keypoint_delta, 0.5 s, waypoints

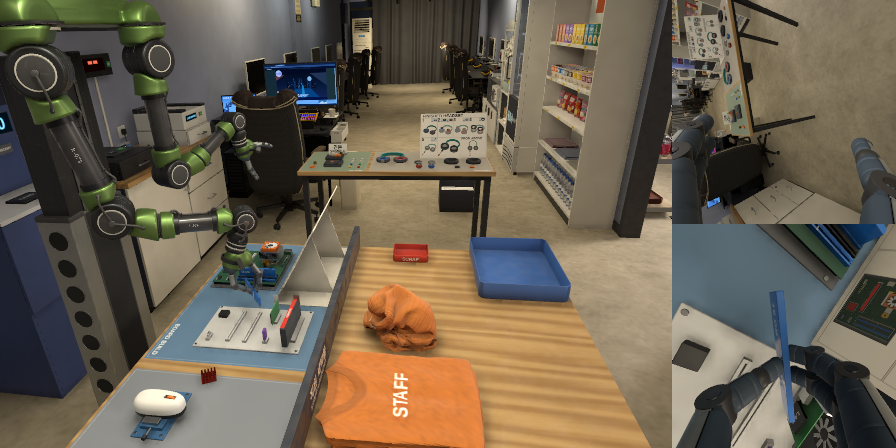R -302 729 1218, 24 96 12, 84 -27 47, 0, tips 0 -7 144, 12 9 146, -12 9 146. L -345 502 1894, 45 62 65, -35 78 -51, 126, tips 0 75 145, 12 -74 147, -12 -74 147. Base. Camera 1624, -2 39 92, 100 5 0

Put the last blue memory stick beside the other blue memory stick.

R502494581482500519466501534t500537472i500467478m500465477 L500500500500500500500500500 B500500500
